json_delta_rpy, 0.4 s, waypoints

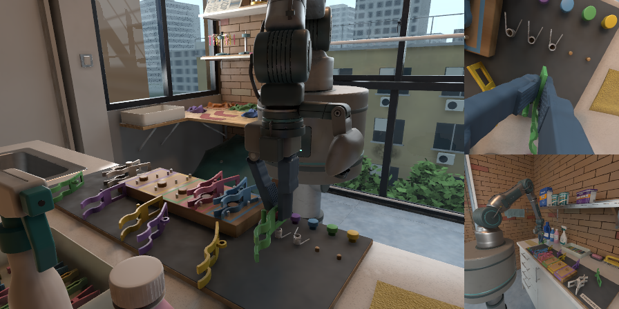R 535 186 102, 0 1 -100, 0 100 1, 4. Base. Camera 967 414 347, -76 -58 -28, -60 80 -3

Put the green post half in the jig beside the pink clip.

{"arm": {"position": {"x": -59.6, "y": -133.7, "z": 26.0}, "rotation": {"roll": 0.1, "pitch": 0.0, "yaw": -9.5}, "grip": 0.00}, "base": {"forward": 0.0, "left": -0.1, "turn_left": 0.0}}
